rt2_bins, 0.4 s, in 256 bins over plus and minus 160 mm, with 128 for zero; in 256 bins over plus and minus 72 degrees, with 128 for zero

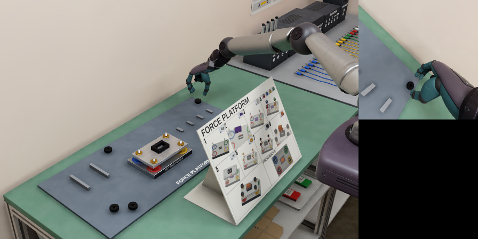R 787 -207 67, 0 0 -100, 99 17 0, 39, tips 15 20 124, 24 73 125, 6 74 125, -10 40 66, -21 39 60. Base. Camera -166 1122 951, 53 -66 -53, -78 -62 1

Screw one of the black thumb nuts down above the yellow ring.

0 129 128 105 128 128 128 151 128 128 128 128 128 128 128 128 128 128 128 128 128 128 128 128 128 128
